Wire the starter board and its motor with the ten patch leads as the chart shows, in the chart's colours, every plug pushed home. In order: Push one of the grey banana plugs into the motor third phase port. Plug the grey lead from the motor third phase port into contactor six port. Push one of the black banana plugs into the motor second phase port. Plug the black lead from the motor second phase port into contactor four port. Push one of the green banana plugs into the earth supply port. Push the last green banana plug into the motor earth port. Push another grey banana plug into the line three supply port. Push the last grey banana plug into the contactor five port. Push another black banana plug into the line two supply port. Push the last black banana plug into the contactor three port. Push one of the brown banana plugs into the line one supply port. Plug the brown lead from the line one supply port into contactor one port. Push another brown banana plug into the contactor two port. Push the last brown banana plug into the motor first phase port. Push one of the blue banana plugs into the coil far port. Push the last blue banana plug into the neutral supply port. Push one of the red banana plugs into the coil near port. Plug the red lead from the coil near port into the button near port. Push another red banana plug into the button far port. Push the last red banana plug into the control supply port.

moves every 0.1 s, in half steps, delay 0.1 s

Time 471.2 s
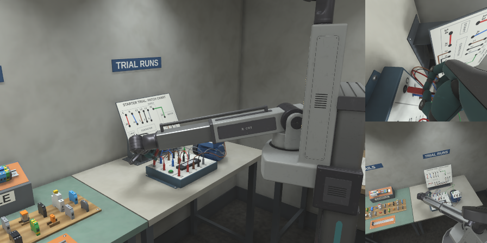C515 R464649610563570533463490592000t517542601i523553603m507533572r492529565l483531558e471611568

R496506498l501500500
hold
hold
hold
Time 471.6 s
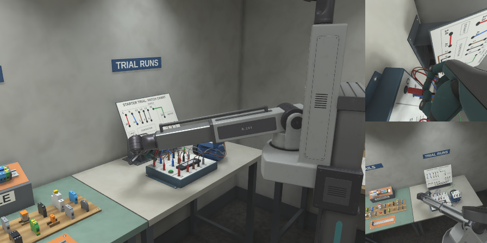C515 R464650610563570533463490592000t517542601i524553603m507533570r493529564l483531557e470611568

hold
R502510499t502508496i499489492m500500501l501500501
R503514497t503513493i500485488
R503518500t503513492i501484487
R503520500m500500499r499500499
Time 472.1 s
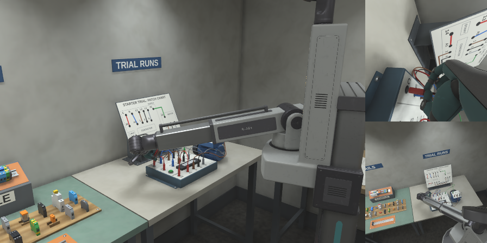C515 R464650610563570533463489592000t516543600i520553603m507533571r493529564l483531557e470612568

R503522500t505512494
R503522500t505512494
R501520502
hold
